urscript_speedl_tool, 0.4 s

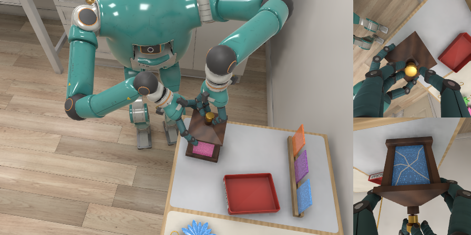R 82 786 505, 70 69 -17, 24 -1 97, 110, tips 0 -65 145, 12 60 146, -12 63 147. L 114 712 494, 0 100 0, 59 0 -81, 28, tips 0 23 146, 12 -22 147, -12 -22 147. Base. Camera 1691, 1 83 56, 100 -1 0

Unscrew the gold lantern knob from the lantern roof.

speedl(in_tool([0.000, 0.000, 0.000, 0.00, 0.00, 0.00]), a=5) # right
rq_move(63) # right
set_thumb([0.000, 0.000, 0.000]) # right
set_index([0.000, 0.000, 0.000]) # right
set_middle([0.000, 0.000, 0.000]) # right
speedl(in_tool([-0.004, -0.002, 0.001, -0.01, -0.01, 2.24]), a=5) # left
rq_move(198) # left
set_thumb([0.000, 0.000, 0.000]) # left
set_index([0.000, 0.000, 0.000]) # left
set_middle([0.000, 0.000, 0.000]) # left
set_base([0.000, 0.000, 0.000])
